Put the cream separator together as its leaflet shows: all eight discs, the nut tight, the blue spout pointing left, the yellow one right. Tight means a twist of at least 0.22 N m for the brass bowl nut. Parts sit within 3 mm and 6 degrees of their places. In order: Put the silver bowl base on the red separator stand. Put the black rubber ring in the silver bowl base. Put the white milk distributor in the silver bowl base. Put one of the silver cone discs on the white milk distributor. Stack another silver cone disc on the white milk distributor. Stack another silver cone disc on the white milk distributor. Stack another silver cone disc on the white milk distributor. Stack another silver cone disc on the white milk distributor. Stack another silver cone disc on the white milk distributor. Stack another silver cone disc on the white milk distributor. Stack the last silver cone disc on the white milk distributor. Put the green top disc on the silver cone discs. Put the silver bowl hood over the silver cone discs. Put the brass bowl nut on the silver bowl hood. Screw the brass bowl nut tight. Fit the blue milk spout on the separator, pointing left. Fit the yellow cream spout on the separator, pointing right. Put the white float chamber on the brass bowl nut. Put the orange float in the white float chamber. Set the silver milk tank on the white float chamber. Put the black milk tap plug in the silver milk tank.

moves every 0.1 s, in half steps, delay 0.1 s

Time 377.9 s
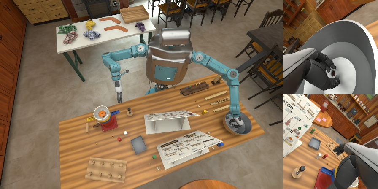C561 R456723379500600500508500400096t515473614i521620615m505621616e423707460 L709801341500600500424500565021t515471624i524435626m506436625e681717421

Lt501488496i498505497m500503497
Lt502480492i498509496m500507495
Lt502480493i498510497m500509496
Lt502480494i498512497m499510497
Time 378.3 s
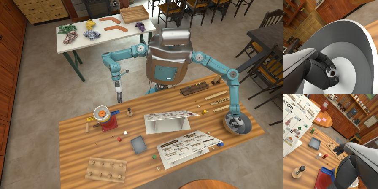C561 R456723379500600500508500400096t515473614i521620615m505621616e423707460 L709801341500600501424499565018t515469623i524436625m506436624e681717421

Lt502481493
Lt503480493i498513496
Lt503479493m500510496
Lt503478492
hold
L491490501500504500500
L475474501500512500500
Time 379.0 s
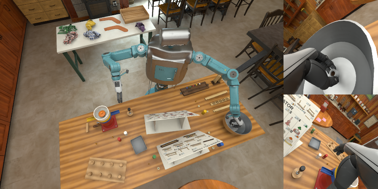C561 R456723379500600500508500400096t515473614i521620615m505621616e423707460 L709801341500600500424500565017t515469624i524436625m506437625e681717421

L455452499500520500500
L436430499500528500500
L425418499498534501500
L420416499500536500500
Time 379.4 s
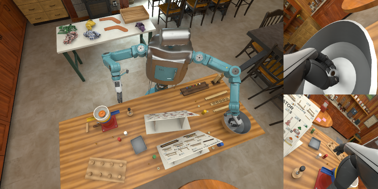C561 R456723379500600500508500400096t515473614i521620615m505621616e423707460 L700792341500600500434500575017t515469624i524436625m506437625e684711425

L418418500501536502500
L418416500501536502500
L418416500501536502500
L418416500501536502500
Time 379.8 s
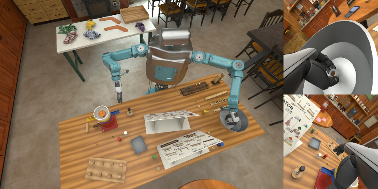C561 R456723379500600500508500400096t515473614i521620615m505621616e423707460 L684775341500600500455500589017t515469624i524436625m506437625e687703431

L418416500501536502500
L418416500500536500500
L420416499498536501500
L420418499499536503500
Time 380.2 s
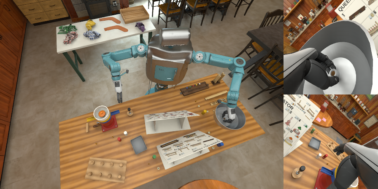C561 R456723379500600500508500400096t515473614i521620615m505621616e423707460 L667758342500600500480500598017t515469624i524436625m506437625e688699433

L419418497501536502500
L417418498500536500500
L418422500500536500500
L421428501501534502500t501478492e486504457
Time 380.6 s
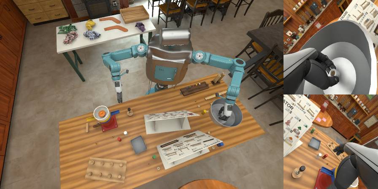C561 R456723379500600500508500400096t515473614i521620615m505621616e423707460 L650741341500600500506500600017t516469624i524436625m506437625e687700429

L432444499501528502500
L448464499500518500500
L446480500500518500500
L430486500500522500500
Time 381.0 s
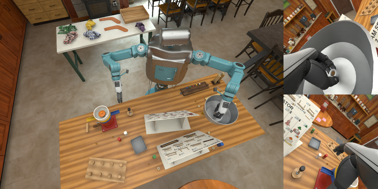C561 R456723379500600500508500400096t515473614i521620615m505621616e423707460 L636730342500600500525500597017t515469624i524436625m506437625e683701421

L408490499501528502500
L395492500501532502500
L388494500498536501500
L386496501498536501500e450508437
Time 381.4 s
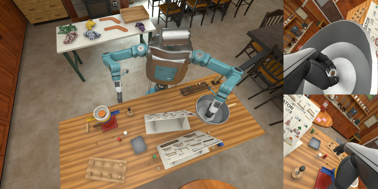C561 R456723379500600500508500400096t515473614i521620615m505621616e423707460 L618728342500600501544499590017t515469624i524436625m506437625e677704411

L386498501500536500500e446506437
L388496500500534500500e440506438
L386498501500534500500e433508440
L386496501499536503500e429504445
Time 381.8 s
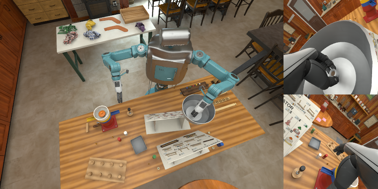C561 R456723379500600500508500400096t515473614i521620615m505621616e423707460 L594727342500600501566499575017t515469624i524436625m506437625e665706397

L389496501499536503500
L388496500498536501500
L386498501500534500500
L386496501500534500500
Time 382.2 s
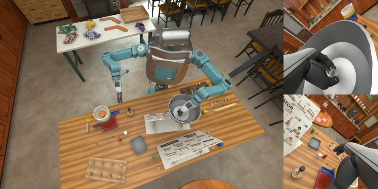C561 R456723379500600500508500400096t515473614i521620615m505621616e423707460 L570727342500600500583500556017t515469624i524436625m506437625e649706386

L389496501498536501500
L389496501498536501500
L388496500498534501500
L386498501498534501500
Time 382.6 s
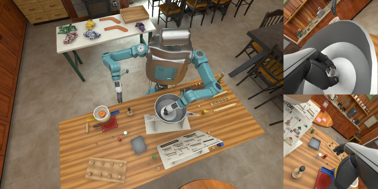C561 R456723379500600500508500400096t515473614i521620615m505621616e423707460 L546727342500600501595500532017t515469624i524436625m506437625e628706379

L396498502498532501500
L414496500498528501500
L444496501499518503500
L475496501
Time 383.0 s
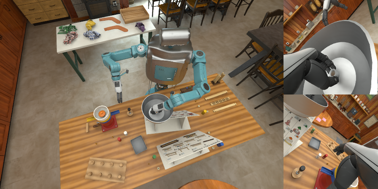C561 R456723379500600500508500400096t515473614i521620615m505621616e423707460 L524727342500600500600500510017t515469624i524436625m506437625e605702378

hold
L502498499
hold
hold
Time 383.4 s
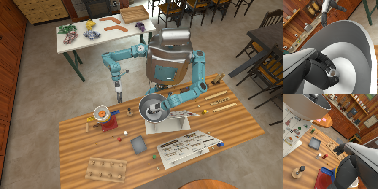C561 R456723379500600500508500400096t515473614i521620615m505621616e423707460 L521726343499600500600501507017t515469624i524436625m506437625e602702378

hold
B501498498
B505491495
B510480489
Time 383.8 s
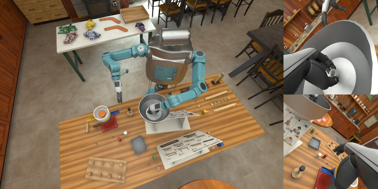C561 R455723379500600500507500400096t515473614i521620615m505621616e422707460 L520726342499600500600501506017t515469624i524436625m506437625e601702378

B514469483
B518459478
B522451475
L498498501499500498500 B525446472
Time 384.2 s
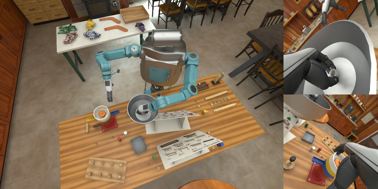C561 R434723381500600500502500400096t515473614i521620615m505621616e408707464 L497726341499600500600501501017t515469624i524436625m506437625e583702373

B526443469
B526442468
B526442469
B525445471
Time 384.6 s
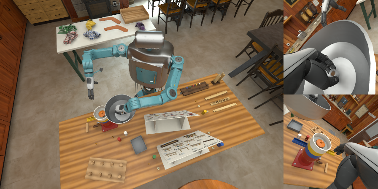C561 R398723387500600500492500400096t515473614i521620615m505621616e381707472 L457727341500600500600500491017t515469624i524436625m506437625e547702365

B523450473
B520456476
B516465481
B512475486
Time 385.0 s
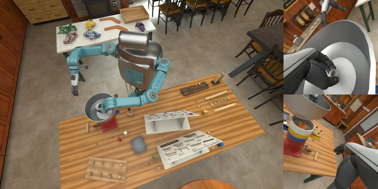C561 R368723395500600500485500401096t515473614i521620615m505621616e357707481 L423727345500600500599500484017t515469624i524436625m506437625e513702361

B507485492
hold
hold
L509514499502500503500 B500500500
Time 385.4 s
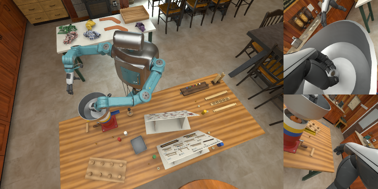C561 R361723398500600500483500402096t515473614i521620615m505621616e349707485 L415727346500600500598500482017t515469624i524436625m506437625e502702361

L512530497505500504500
L507532496
L506522499503500501500
L504516500
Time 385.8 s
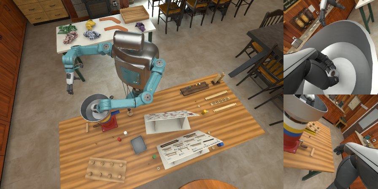C561 R361723397500600500483500402096t515473614i521620615m505621616e349707485 L416732345498600502598502482017t515469624i524436625m506437625e504706360

L500512500
L498506501
hold
hold
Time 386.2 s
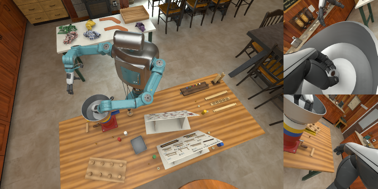C561 R361723398500600500483500402096t515473614i521620615m505621616e349707485 L417734346498600503598502482017t515469624i524436625m506437625e505708360

hold
hold
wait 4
L498504501
L497508502
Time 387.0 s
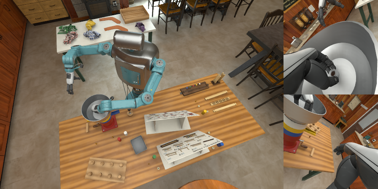C561 R361723398500600500483500402096t515473614i521620615m505621616e349707485 L417734346498600503598502482017t515469624i524436625m506437625e505708360

hold
L498506501502500499500
hold
hold
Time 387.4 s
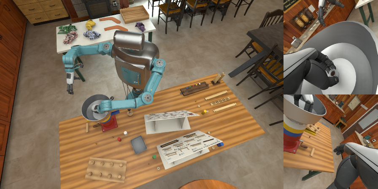C561 R361723398500600500483500402096t515473614i521620615m505621616e349707485 L416735346498600503598503482017t515469624i523437625m506437625e505708360

L498500501
L498496501
L498492501
L500488500
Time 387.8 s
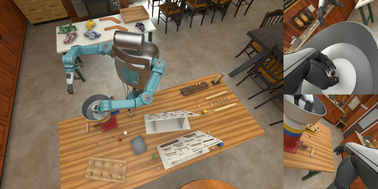C561 R361723398500600500483500402096t515473614i521620615m505621616e349707485 L416735346499600503598502482017t515469624i523436625m506437625e504708360

L500490500
hold
hold
L499502503496500500500
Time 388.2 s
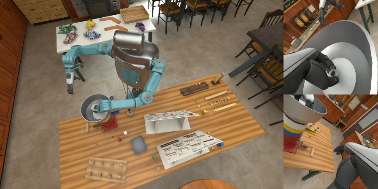C561 R361723398500600500483500402096t515473614i521620615m505621616e349707485 L416733346498600503598502482017t515469624i523436625m506437625e504707360

L500506504493500500500
L502510503
L501508502
L500506500
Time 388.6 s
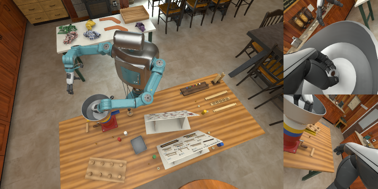C561 R361723398500600500483500402096t515473614i521620615m505621616e349707485 L416735346498600500598502482017t515469624i523436625m506437625e505708360

hold
hold
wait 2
L500500500t501489497i499507498m500505498
Lt500501500i500501500m500501500
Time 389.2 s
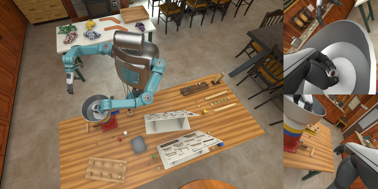C561 R361723398500600500483500402096t515473614i521620615m505621616e349707485 L416735346498600500598502482018t515470624i524436625m506436625e505708360

Li500499500m500499500
Lt500501500i500498500m500498500
Lt500501500i500498500m500498500
Lt500502500i500497500m500497500
Lt500507500i500494500m500494500
Lt500506500i500495500
Li500497500
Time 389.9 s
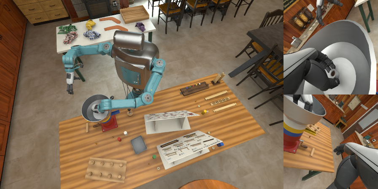C561 R361723398500600500483500402096t515473614i521620615m505621616e349707485 L416736346498600500598502482029t515475624i524430626m506431625e505708360

Lm501499500
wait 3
Rt500501501i501498501m500499500
Rt501505504i502494505m500496503
Rt501510507i502489508m501491507
Rt500513508i502488508m502487508
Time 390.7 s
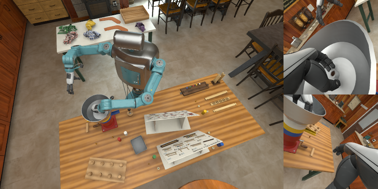C561 R361723398500600500483500402096t515475616i522617618m505619618e349707485 L416736346498600500598502482034t515478624i524429626m507429625e505708360

Rt501511505i501490505m502489506
Rt500506502m501493503
Rt500503501
hold
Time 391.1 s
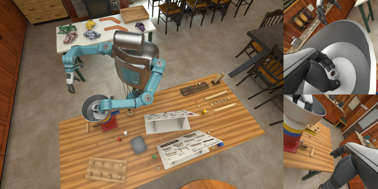C561 R361723398500600500483500402096t516487622i523604625m507607625e349707485 L416736346498600500598502482034t515478624i524429626m507429625e505708360

hold
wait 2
R522492494500496500500t500507501i500499500m500497500 L500472500500496500500
R547482488500490500500t500512501i500493500m500492500 L500438500500492500500
R570470481500486500500t500516501i500490500m500488500 L500410500498490501500
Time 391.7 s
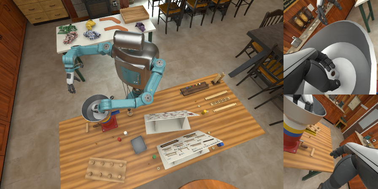C561 R362723397500600500483500401096t515490623i523602625m507606625e349707484 L416734346499600500598501483034t515478624i524429626m507429625e505707360

R586466476500484500500t500513500m500488500 L500400500500488500500
R596462473500482500500t500513500i501491499m500488500 L502398499500488500500e491432505
R596462473500482500500t500514500i501489500m500488500 L509408499500488500500
R597462475500480500500t500509500i500488500m500488500 L536436494500488500500
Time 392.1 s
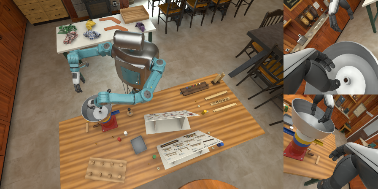C561 R379716392500600500495500400069t515507624i523591625m506591625e350707469 L416714346498600500600502491034t515478624i524429626m507429625e503695360

R597462475500480500500t500506500i500488500m500488500 L566464489502490499500
R597462472500482500500t500503500i500495500m500495500 L591488480502490499500
R597462472502482499500i500496500m500495500 L604504479500488500500
R598466473499480498500t500505500i500497500e539464425 L609512479500486500500
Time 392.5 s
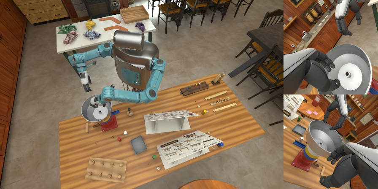C561 R400708387499600500509500400045t515517624i524577625m506578625e355703450 L428704344499600500600501499034t515478624i524429626m507429625e513692357

R599474475499480498500t499500500i500498500m500498500e537454441 L607514480502486499500
R598492473500482500500t500506499i500496499m500497499e540464443 L607520480502488499500
R600510472500482500500t500499500i500501500m500500501 L607524480502488499500
R598532473499482498500i500501500m500501500 L606526478501488497500e599520510
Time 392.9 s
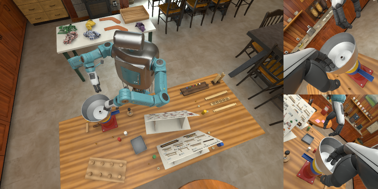C561 R420703381499600500522500403040t515520624i524574625m506575625e363695436 L451707340498600500600502509034t515478624i524429626m507429625e534698354

R591546476499480498500m500501500 L604528479501488497500
R576562480499480498500t500498500 L603528480502486499500
R568576480499482498500 L604528482502486499500
R558588484500482500500 L604528479502488499500
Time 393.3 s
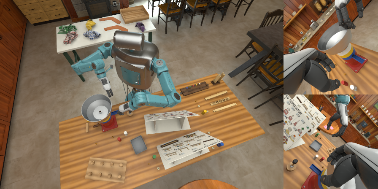C561 R440712376500600500536500407041t515519624i524575625m506575625e373699425 L473713335499600500598501518034t515478624i524429626m507429625e555703357

R550594486500480500500 L604530479501488497500
R547594488499480498500 L604530479501488497500
R545594489499482498500 L601528481502488499500
R547594488500482500500 L587524485500488500500
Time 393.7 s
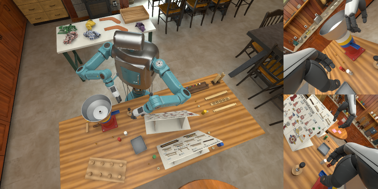C561 R451731372500600500548500412042t515518624i524575625m506575625e378711422 L496719331499600500596500527034t515478624i524429626m507429625e574706366

R546596487500482500500e524548497 L567518488500490500500
R546596487499482498500 L537510492
R544592488497482499500
R538578489498484501500
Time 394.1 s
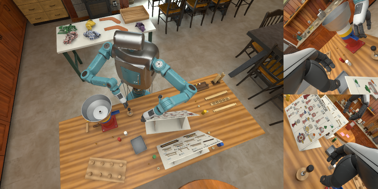C561 R461751370500600501559501420042t515518624i524575625m506575625e383721421 L510723328499600500594501533034t515478624i524429626m507429625e584705374

R528560492500488500500 L500500500
R516534495
R506512499499498498500
R500500500
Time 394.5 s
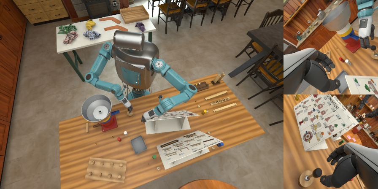C561 R467764368500600500566501425042t515518624i524575625m506575625e388728420 L510723328499600500594501533034t515478624i524429626m507429625e584705374

hold
hold
R502528503
R504556507
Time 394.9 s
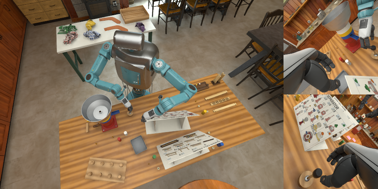C561 R467764368500600500567500425042t515518624i524575625m506575625e388728421 L510723328499600500594501534034t515478624i524429626m507429625e584705374

R501562506
R501550502
R500530500
hold
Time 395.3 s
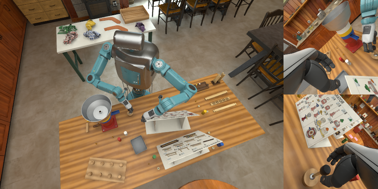C561 R468775369500600500567500425042t515518624i524575625m506575625e389734423 L510723328499600500594501534034t515478624i524429626m507429625e584705374

hold
Rt500503500i500498500m500498500
Rt500508500i500492500m500492500
Rt500512500i500488500m500489500
Rt500511500i500489500m500489500
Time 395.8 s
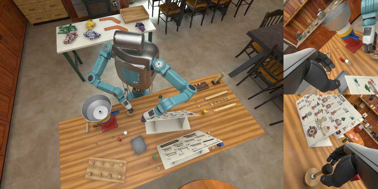C561 R468777369500600500567500425037t515521624i524573625m506573625e389735424 L510723328499600500594501533034t515478624i524429626m507429625e584705374

Rt500503500i500499500m500499500
Rt501506498i499499499m500499499
Rt501511496i499497498m500497498
Rt501510497
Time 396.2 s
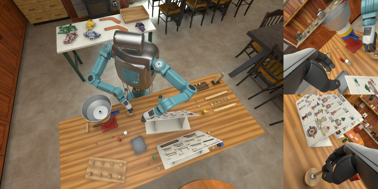C561 R468777369500600500567500425024t515528624i524566625m506566625e389735424 L510723328499600500594501533034t515478624i524429626m507429625e584705374

Rt501509498i499493499m500494498
hold
hold
hold
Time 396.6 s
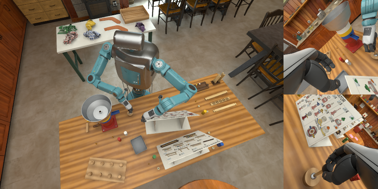C561 R468777369500600500567500425021t515529624i524565625m507565625e389735424 L510723328499600500594501534034t515478624i524429626m507429625e584705374

hold
R500472500500502500500
R499440498500504500500
R493412497500506500500e492452479
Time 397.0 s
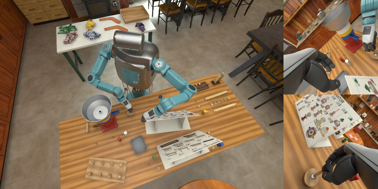C561 R468773369500600500566500425021t515528624i524565625m507565625e389734423 L510723328499600500594501533034t515478624i524429626m507429625e584705374

R488398496501508502500
R480390491501508502500
R478390490500508500500
R475390489500508500500
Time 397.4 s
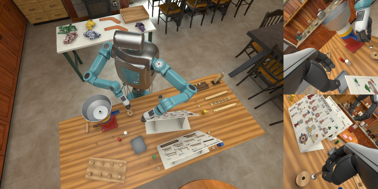C561 R464751368500600500562500421021t515528624i524565625m507565625e387723419 L510723328499600500594501533034t515478624i524429626m507429625e584705374

R474390488500508500500
R476390487500508500500
R474392488500508500500t500511497i500495498m499496499
R474392488500508500500
